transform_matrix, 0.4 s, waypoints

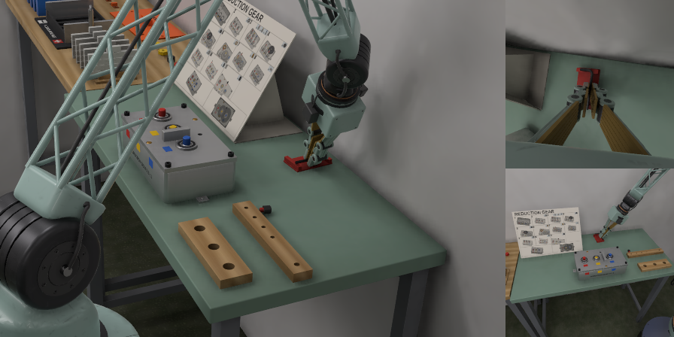R 450 -707 33, 48 -12 -87, -88 -10 -47, 5. Base. Camera -1006 161 869, 80 -39 -46, -41 -91 5
matrix: 0.028 -0.877 0.480 0.450 -0.989 -0.095 -0.116 -0.707 0.148 -0.471 -0.869 0.033; gripper: 0.005
base: 0.000 0.000 0.000

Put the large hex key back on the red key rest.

matrix: 0.028 -0.877 0.480 0.450 -0.989 -0.096 -0.116 -0.707 0.148 -0.471 -0.869 0.033; gripper: 0.016
